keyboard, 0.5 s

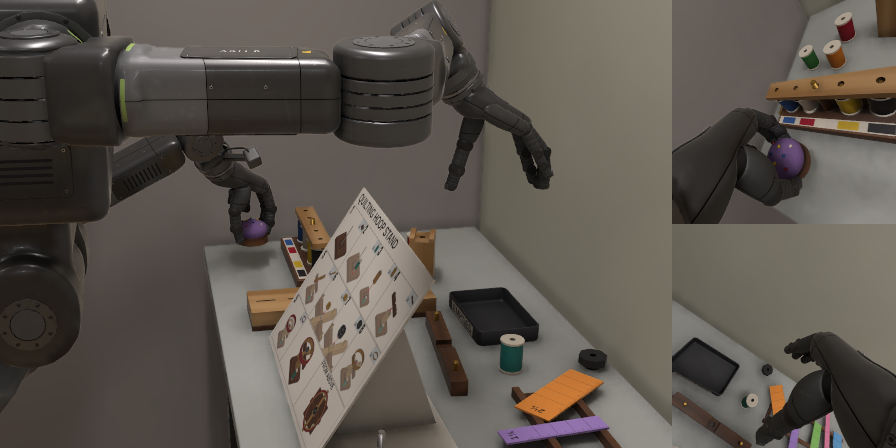R 210 371 1209, 0 100 0, 98 0 20, 96, tips 15 -12 123, 21 106 124, 4 106 125, -13 107 122, -28 104 102. L -151 571 1554, 0 100 0, -59 0 -81, 44, tips 15 -18 124, 24 -77 125, 6 -77 125, -10 -42 56, -22 -42 51. Base. Camera 638, 0 34 94, 100 0 0

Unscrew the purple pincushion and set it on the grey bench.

L> f39 w1 x15
